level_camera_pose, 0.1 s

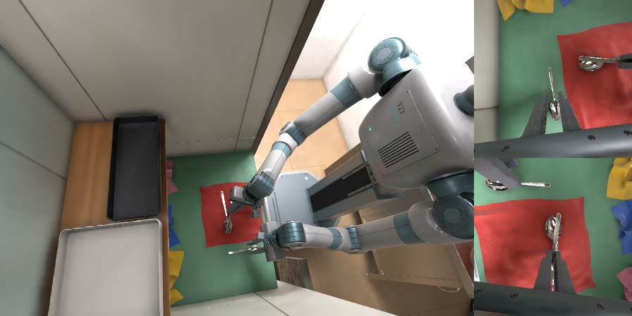R 96 1001 198, -31 94 -15, -95 -29 14, 6. L 175 996 43, -37 92 -13, -15 7 99, 22. Base. Camera 1850, 11 91 40, 99 -12 0
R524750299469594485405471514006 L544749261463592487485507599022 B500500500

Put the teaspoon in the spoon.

R524751299469593480405469500000 L542751260464592488484507598022
